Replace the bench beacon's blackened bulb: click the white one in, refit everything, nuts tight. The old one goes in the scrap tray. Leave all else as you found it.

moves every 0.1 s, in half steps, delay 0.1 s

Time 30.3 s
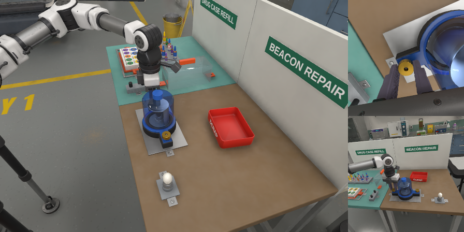C542 R481622404500600500526500404025e406564454

R498500500500388500500
R498500500500388500500
R500500500500388500500
R500498500500388500500
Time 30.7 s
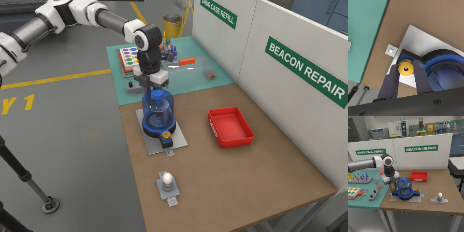C542 R480622404500600500589500455025e405559453

R500498500500388498500e497478494
R500498500500388498500
R500498500500396498510
R500498500500434500508
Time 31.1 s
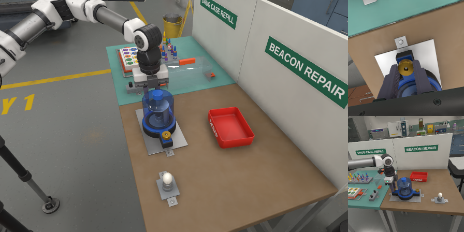C542 R480622404500600500593500536025e405553452

R500498500500476500500
hold
hold
hold
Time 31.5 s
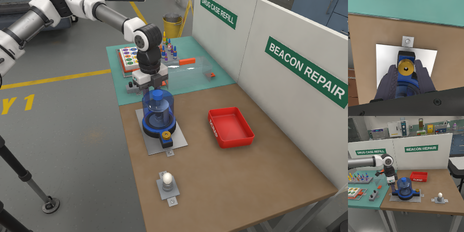C542 R480622404500600500579500561035e404551451

R500502500500508500500
R500502500500546500500
R500500500500588500500
R500500500500608500500
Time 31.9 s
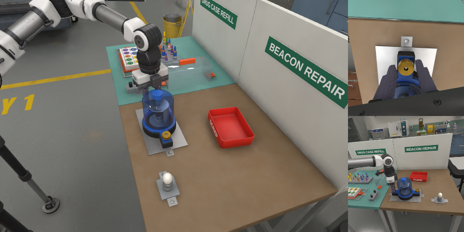C542 R480622404500600500587500549033e405552451

R500500500500612500500
R500500500502612500500
R500502500502612500500
R500500498500612502500e505530507
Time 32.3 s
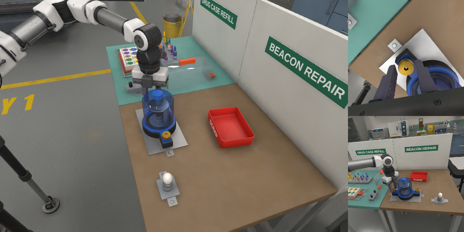C542 R480622404500600500596500471033e405557453

R500500498500612502500
R500502500500612500500
R500500500500612500500
R500500500500612500500
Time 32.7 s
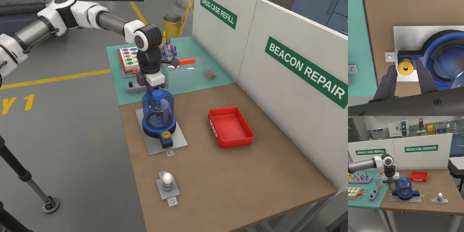C542 R480622404500600500542500409033e406563454

R500500500500612502500
R500500500500612502500
R500500500500612500500
R500502500500612500500
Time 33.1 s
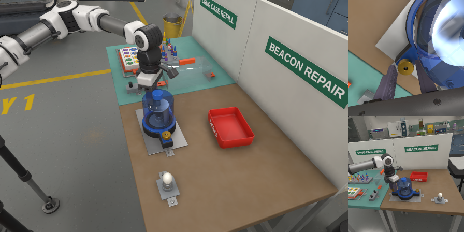C542 R480622404499600500461499408033e407566455

R500500500500612500500
R500500500500612500500e504518501
R500500500500612500500
R500500500500612502500
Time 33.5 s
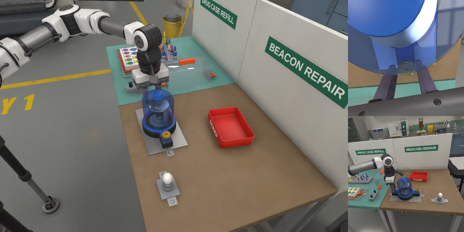C542 R480622404500600500406500467033e407570455

R500500500502612502500
R500500500500612500500
R500500500500612500500
R500500500500612500500
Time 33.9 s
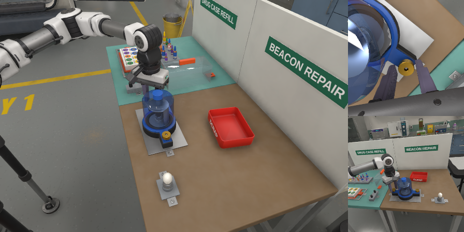C542 R480622404500600500412500548033e407572455

R500502498500606500500e502514500
R500502500500566500500
R500500500502524500500
hold
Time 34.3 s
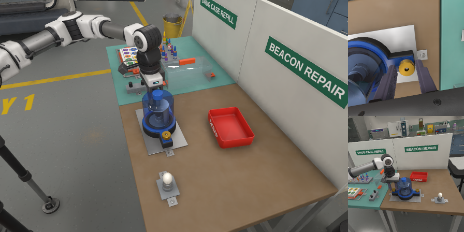C542 R480622404500600500463500593033e407575455

R500500500500500500486
hold
hold
hold
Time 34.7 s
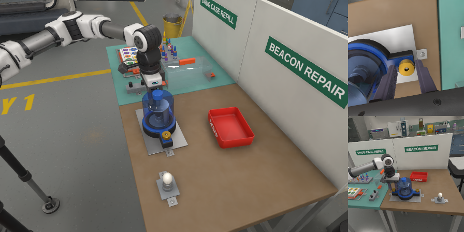C542 R480622404500600500465500594033e408575455

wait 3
R500500500500500500490
hold
hold
R500500498500454500500
R500500498500406500500
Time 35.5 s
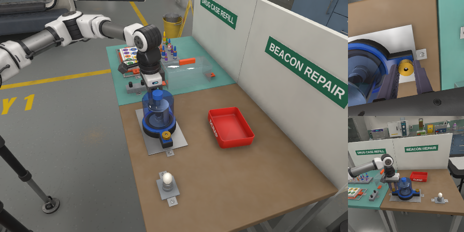C542 R480622404500600501462500592026e407575455

R500500500500388500500
R500500500500388498500e500496500
R500500500500388498500
R500500500500388498500
